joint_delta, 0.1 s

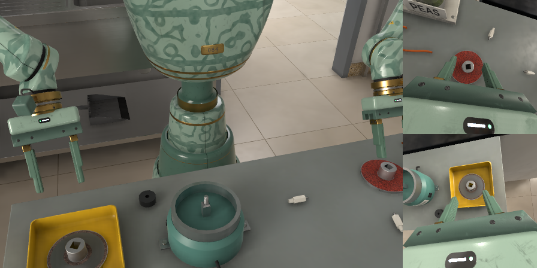R joints 58 76 -80 114 -149 52 35, 468 -372 138, 57 6 -82, 11 -99 0, 58. L joints 70 61 -104 107 40 -52 -88, 489 313 77, 59 -2 -81, -2 -100 1, 60. Torso joints 438. Camera 1011 -269 620, -77 21 -61, 27 96 1

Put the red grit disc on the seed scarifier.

L462479495449438571478500
